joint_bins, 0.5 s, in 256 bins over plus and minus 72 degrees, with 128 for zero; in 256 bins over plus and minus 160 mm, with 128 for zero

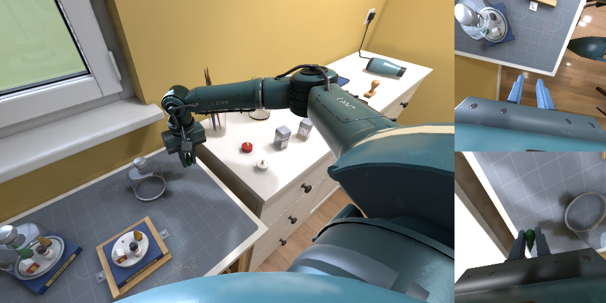R joints 79 41 -93 84 -97 80 -127, 520 -229 62, 0 0 -100, 15 99 0, 20. L joints 126 64 -124 129 -79 80 -29, 346 256 197, 0 0 -100, -100 -3 0, 26. Torso joints 358. Base. Camera 94 -51 530, 57 -44 -69, -61 -79 0

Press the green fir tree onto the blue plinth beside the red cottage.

140 121 134 146 136 143 137 0 128 128 128 128 128 128 128 60 128 128 128 128
